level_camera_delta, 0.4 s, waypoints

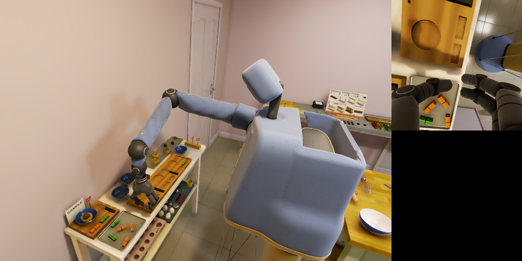R -233 914 852, 6 100 -1, 96 -6 -26, 16, tips 0 -20 159, 15 18 160, -15 18 160. Base. Camera 994, 2 46 89, 100 -5 0

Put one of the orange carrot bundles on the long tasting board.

R440515348499495501501t500500500i500500500m500500500
